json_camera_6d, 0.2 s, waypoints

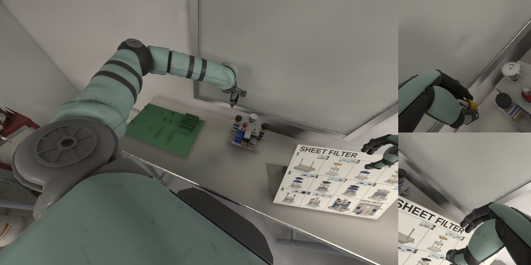R 469 70 366, 1 60 80, 53 -68 50, 43, tips 12 12 104, 18 67 105, 3 67 106. L 167 -143 648, 8 67 74, -52 66 -54, 14, tips 12 -24 104, 18 -51 105, 3 -51 105. Base. Head 33 54. Camera 674, 0 -59 -81
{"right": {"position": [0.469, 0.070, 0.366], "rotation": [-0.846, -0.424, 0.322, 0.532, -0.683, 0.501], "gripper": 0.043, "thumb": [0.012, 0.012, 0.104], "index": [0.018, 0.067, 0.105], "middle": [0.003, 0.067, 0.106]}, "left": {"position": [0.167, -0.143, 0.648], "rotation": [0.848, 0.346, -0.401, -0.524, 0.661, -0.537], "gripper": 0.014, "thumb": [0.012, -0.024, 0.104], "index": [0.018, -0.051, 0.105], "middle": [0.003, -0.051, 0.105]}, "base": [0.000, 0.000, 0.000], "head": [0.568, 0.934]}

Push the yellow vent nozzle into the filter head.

{"right": {"position": [0.469, 0.070, 0.366], "rotation": [-0.847, -0.424, 0.322, 0.532, -0.683, 0.500], "gripper": 0.043, "thumb": [0.013, 0.011, 0.104], "index": [0.018, 0.067, 0.105], "middle": [0.003, 0.067, 0.105]}, "left": {"position": [0.212, -0.122, 0.634], "rotation": [0.821, 0.396, -0.411, -0.567, 0.648, -0.508], "gripper": 0.001, "thumb": [0.012, -0.033, 0.102], "index": [0.018, -0.045, 0.104], "middle": [0.003, -0.047, 0.103]}, "base": [0.000, 0.000, 0.000], "head": [0.567, 0.934]}
